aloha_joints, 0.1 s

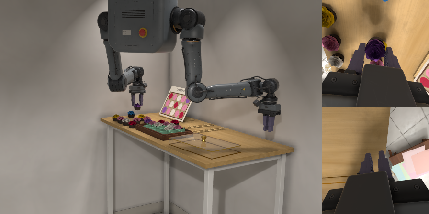R joints -6 2 54 102 30 -102 -68, 201 -590 886, 0 0 -100, -28 -96 0, 16. L joints 5 -3 22 97 -24 -101 60, 441 344 888, 1 0 -100, 84 -54 1, 42. Torso joints 553. Base. Camera -1684 -1129 1299, 84 51 -16, 52 -85 1
[0.090, -0.053, 0.383, 1.688, -0.423, -1.764, 1.039, 0.45, -0.099, 0.039, 0.950, 1.780, 0.532, -1.779, -1.187, 0.17, 0.553, 0.000, 0.000, 0.000]

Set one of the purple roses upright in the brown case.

[-0.023, -0.119, 0.357, 1.820, -0.540, -1.782, 1.046, 0.42, -0.099, 0.038, 0.950, 1.780, 0.532, -1.779, -1.188, 0.17, 0.553, 0.000, 0.000, 0.000]
